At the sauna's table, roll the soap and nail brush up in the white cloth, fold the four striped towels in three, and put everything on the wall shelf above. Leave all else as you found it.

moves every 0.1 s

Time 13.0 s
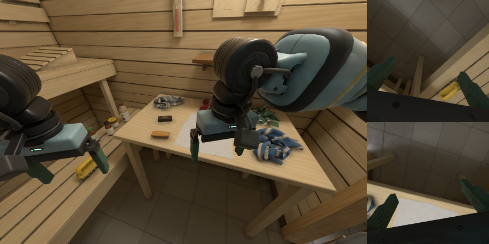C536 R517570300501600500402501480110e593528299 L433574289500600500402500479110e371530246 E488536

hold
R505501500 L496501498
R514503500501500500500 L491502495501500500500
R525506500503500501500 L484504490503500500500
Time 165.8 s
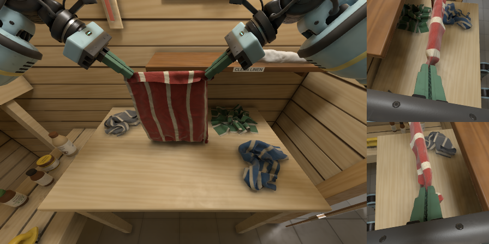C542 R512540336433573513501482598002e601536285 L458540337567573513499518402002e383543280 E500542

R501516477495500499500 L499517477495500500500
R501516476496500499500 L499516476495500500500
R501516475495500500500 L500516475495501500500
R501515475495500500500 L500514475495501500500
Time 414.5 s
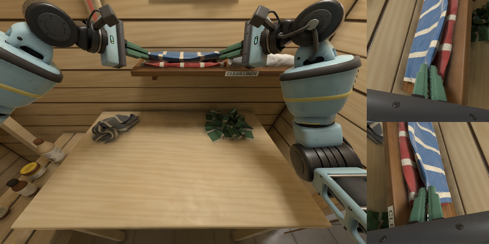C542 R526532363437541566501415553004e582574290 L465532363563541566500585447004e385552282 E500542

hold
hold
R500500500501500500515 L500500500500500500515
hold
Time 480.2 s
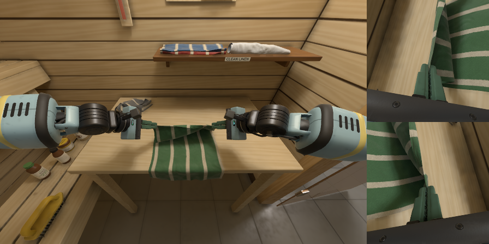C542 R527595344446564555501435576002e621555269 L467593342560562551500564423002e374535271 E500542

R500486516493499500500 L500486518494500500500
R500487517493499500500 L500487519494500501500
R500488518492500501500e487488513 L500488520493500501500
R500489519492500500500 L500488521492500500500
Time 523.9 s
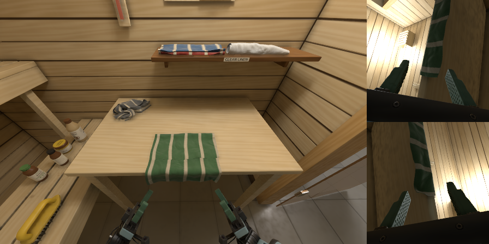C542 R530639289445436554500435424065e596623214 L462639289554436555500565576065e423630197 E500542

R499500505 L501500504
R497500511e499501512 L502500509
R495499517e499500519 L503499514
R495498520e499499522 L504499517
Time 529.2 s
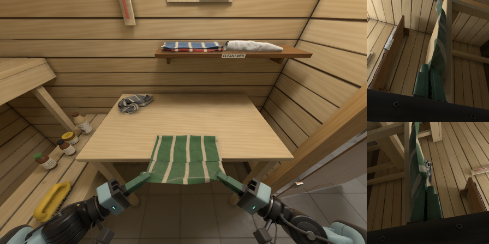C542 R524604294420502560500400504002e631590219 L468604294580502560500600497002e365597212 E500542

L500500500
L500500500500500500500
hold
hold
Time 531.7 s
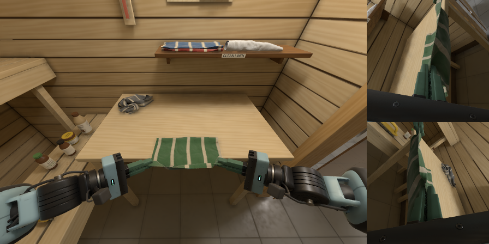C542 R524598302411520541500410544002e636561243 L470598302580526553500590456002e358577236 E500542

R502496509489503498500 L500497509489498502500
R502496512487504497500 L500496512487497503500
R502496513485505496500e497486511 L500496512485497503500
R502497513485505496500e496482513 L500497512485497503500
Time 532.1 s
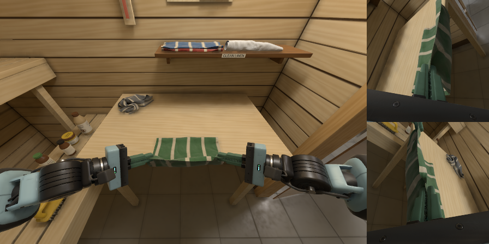C542 R525596307415532541499421561002e635556246 L470596307577539550499580439002e359572244 E500542

R502497513486505496500e494483514 L500497512485496503500
R501498512486505496500e495484513 L501499512485496503500
R501500511485504496500e493487514 L500500512485497502500
R502501512485504496500 L500501511485498502500
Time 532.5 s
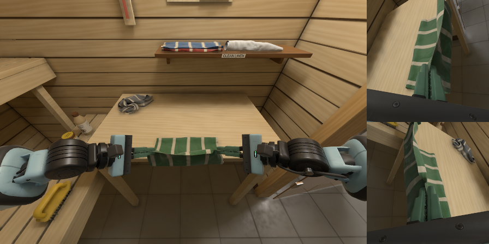C542 R526596312420546538499435576002e633549252 L470596312573553544500564423002e362570252 E500542

R501502511485503496500 L500502511485498503500e508492519
R501503511485503495500 L500503510485498504500
R502503511485502495500 L500502510485498504500
R501502510485502495500 L500503510486498503500
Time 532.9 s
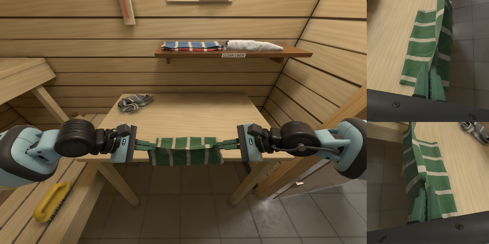C542 R527596317425560530499454589002e630546258 L470596317569565533499545411002e366567260 E500542

R501503510486502495500 L500504510486499503500
R501503510486502495500e487492517 L500504510485499504500
R501504510485502495500e487492517 L500504510485499504500
R501504510485502495500e485494518 L500504511485498504500
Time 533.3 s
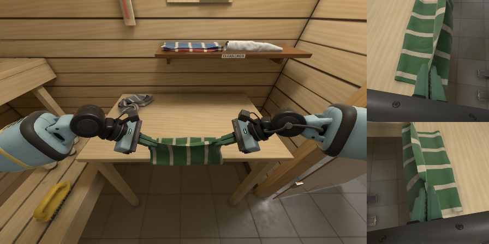C542 R527598322431570518499475597002e624543265 L470598321565574519499525403002e371566267 E500542

R501506509485501494500 L500506510485499504500
R501505510486501494500 L500505510486500504500
R501509510486500494500 L499509509486500504500
R501509510486500494500 L499508510486500504500
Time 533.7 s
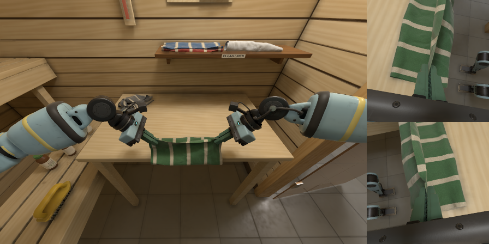C542 R528601326438578502499496600002e617543273 L469602326560580502499503400002e379566274 E500542

R500510509485500494500 L499510510486500505500
R500511509485500494500 L500511510486500505500
R501511510485500495500 L500510509485500503500
R501510509485500497500 L500510509485500502500
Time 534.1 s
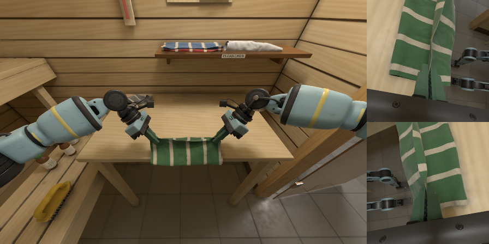C542 R528606330445582484500519598002e607544282 L469606330555582484499481402002e388566281 E500542

R500511509485500499500 L500511509485499501500
R500512509485500500500 L500511509484500500500
R500513509484500500500 L500512509484500500500
R500513508485500500500 L500512509485500500500
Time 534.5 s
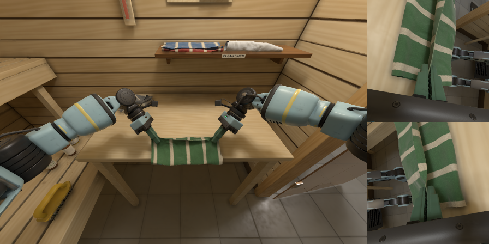C542 R528611334446577466500541591002e596551288 L469611334554576465500459409002e399568287 E500542

R499511507488500500500 L500511507488500500500
R500508505491500500500 L500508505491500500500
R500504502495500500500 L500504502
hold
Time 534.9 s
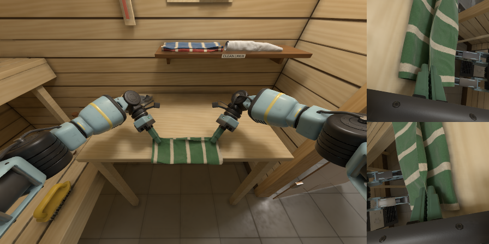C542 R528614336446571455500553585002e587556292 L469614336555571455499447415002e408569290 E500542

hold
hold
hold
R502501501496500500500 L502501501497500500500
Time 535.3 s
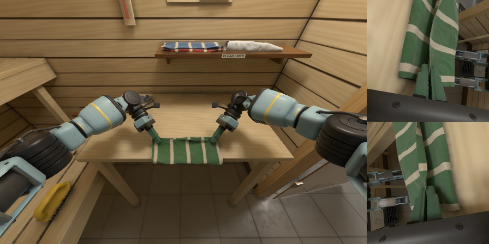C542 R528614336446571455500553584002e587556292 L469614336555571455500447415002e408569290 E500542

R504501501492500500500 L503501501494500500500
R504502500491500500500 L504502500493500501500
R504502500491500500500 L504501500493500501500
R502501499
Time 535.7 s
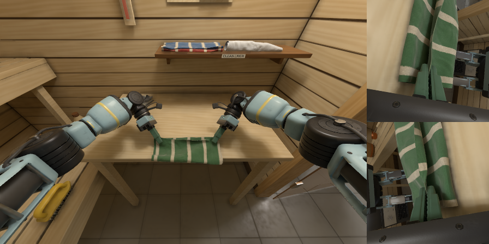C542 R530615337445565447500564577002e580559294 L471615336554566448500439421002e415569292 E500542

L501500500
hold
hold
R500500500500500500520 L500500500500499500520
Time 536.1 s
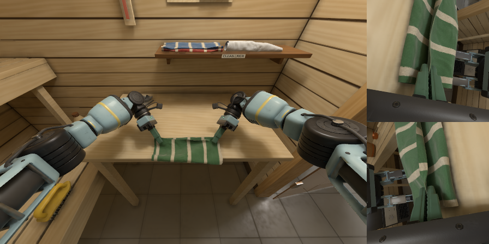C542 R530615337446565446500564577002e579560294 L471615336554567448500439421005e416569292 E500542

hold
hold
hold
hold
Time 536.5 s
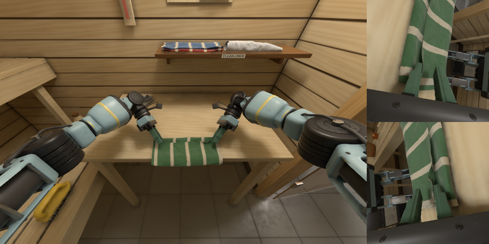C542 R530615337446565446500564577022e579560294 L471615336554566449501439421022e415569292 E500542

hold
hold
R505497504503501501500 L495497504503500499500
R509493508507501502503 L491493508507500498503
R511491510509501502500 L489491509508499498500
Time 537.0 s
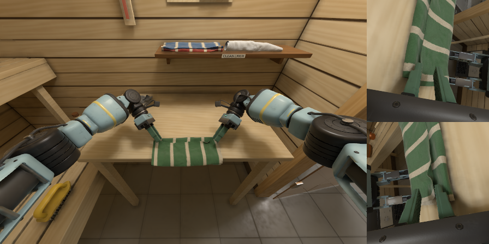C542 R532613338444566450500560580025e582558293 L469614338555568452500443418022e413569292 E500542

R510491509509501502500 L489491509508499498500
R511491509509502502500 L489491510508499497500
R510492509509502502500e517488495 L490492509508499498500
R507495506 L494495505505499499500e488495497
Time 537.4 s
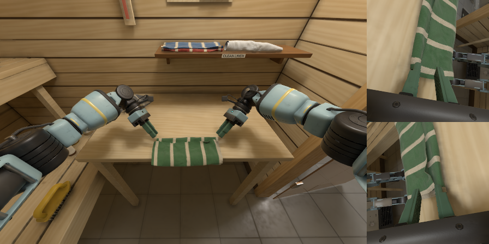C542 R536609342441571461500548588025e589554291 L464609342558572462500454411025e407567290 E500542

hold
R500500500500500500500
L500501500
R500500500
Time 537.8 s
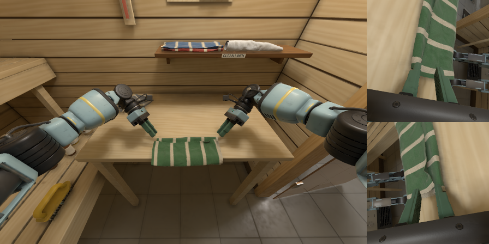C542 R537609342441571462500547588025e590553291 L464609342559572463500454411025e405566290 E500542

R499499500501500500500 L500500500501500500500
R499498499504500500500 L500498499503500500500
R500495497507500500503 L500495497507500499503
R500491495511500501500 L500492495511500499500
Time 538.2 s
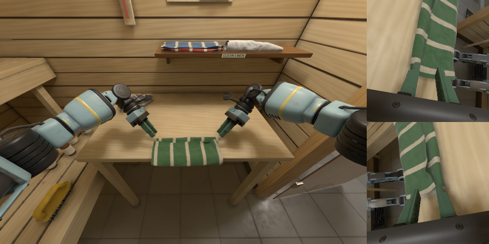C542 R536608341441574467500541591028e594551289 L464608341559574468499461408028e402566289 E500542

R498489494514500502500 L500490494514500499500
R498489494516500502500 L500489494515499498500
R498489494516501501500 L500490494515499498500
R498490494516501501500 L500491493515500498500
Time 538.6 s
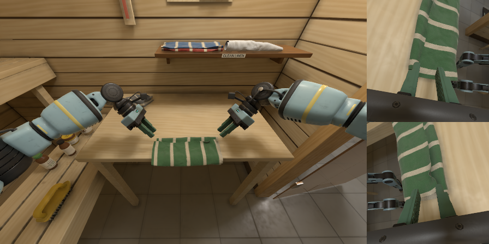C542 R535603339439578485500518598028e606546282 L464603339561578486500482402028e390566283 E500542

R499491494516500501503 L500491493515500498503
R499493493515500501500 L500493494515500499500
R499493493515500502503 L500494494516500499500
R499495493516500502500 L501495493516500498500e480498484
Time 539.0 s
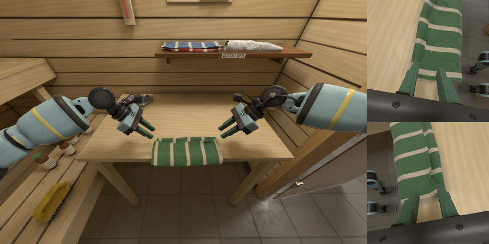C542 R535600336437578504499495600032e615544275 L464600336563578504499506400031e381566276 E500542

R499496494516501501500 L501496493515500498500
R499497493516501501500e515496484 L500497493515500498500
R500498493516500501503e514497484 L500498493515500498504
R500499493515499501500e513499485 L500499493515500499500
